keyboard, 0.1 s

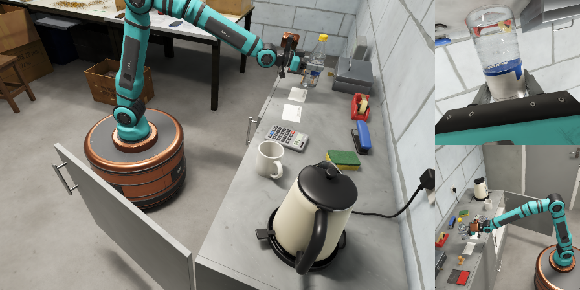R 442 439 1004, 98 9 -15, 15 0 99, 58. Camera 1436, 2 67 74, 100 -3 0

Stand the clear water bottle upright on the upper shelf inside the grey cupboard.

> a19 s14 e1 x4
